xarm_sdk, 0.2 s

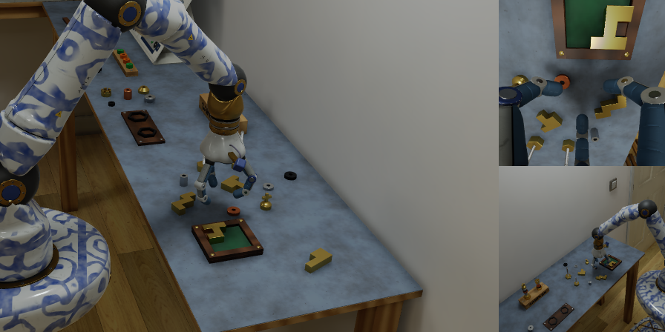R 460 197 55, 0 -1 -100, -95 32 0, 57, tips 0 -36 137, 34 20 142, -30 18 137. Base. Camera 194 -1118 881, 21 85 -49, 98 -19 8
arm.set_servo_cartesian([460.4, 197.1, 54.6, -180.0, -0.6, -108.4])
arm.set_gripper_position(343)
arm.move_thumb(0.0, -36.0, 136.7)
arm.move_index(33.9, 20.2, 141.6)
arm.move_middle(-29.6, 17.6, 136.8)
base.move(0.0, 0.0, 0.0)

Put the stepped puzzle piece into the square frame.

arm.set_servo_cartesian([477.9, 245.4, 53.7, -180.0, -0.2, -96.9])
arm.set_gripper_position(335)
arm.move_thumb(0.0, -36.4, 136.7)
arm.move_index(31.5, 18.2, 137.6)
arm.move_middle(-30.5, 18.2, 136.6)
base.move(-0.2, -0.1, 0.0)
